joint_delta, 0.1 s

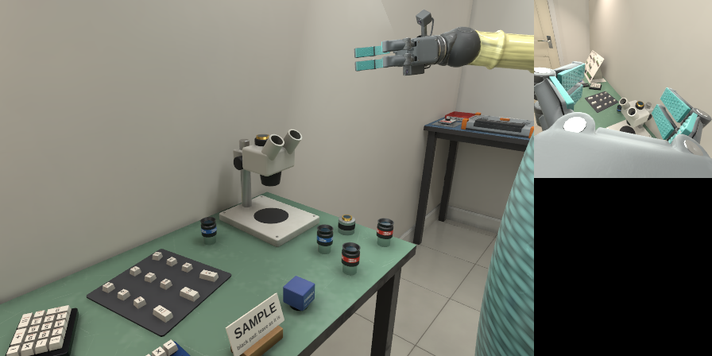R joints 135 80 57 125 -6 -27 117, 619 -206 424, 35 94 -7, 93 -35 -13, 112. Torso joints 514. Camera 41 452 465, 78 -52 -35, -56 -83 -2

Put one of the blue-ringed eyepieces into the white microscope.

R496490499501503509495466
